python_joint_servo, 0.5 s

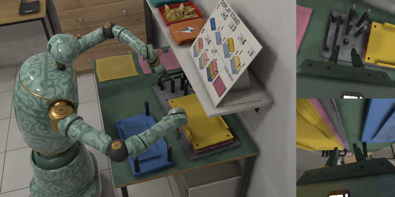R joints 103 52 -78 77 -83 88 -104, 647 -239 108, 7 68 -73, -98 -8 -17, 44. L joints 127 15 -104 81 106 -89 100, 699 61 138, 48 5 -87, 9 -100 -1, 36. Torso joints 125. Base. Camera 364 -1288 1237, 12 73 -67, 97 -22 -7
right.servo_j([1.796, 0.914, -1.354, 1.345, -1.457, 1.538, -1.820])
right.gripper.move(0.044)
left.servo_j([2.225, 0.260, -1.808, 1.410, 1.845, -1.549, 1.738])
left.gripper.move(0.036)
torso.move(0.125)
base.move(0.000, 0.000, 0.000)

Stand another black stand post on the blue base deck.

left.servo_j([2.169, 0.234, -1.840, 1.346, 1.775, -1.481, 1.706])
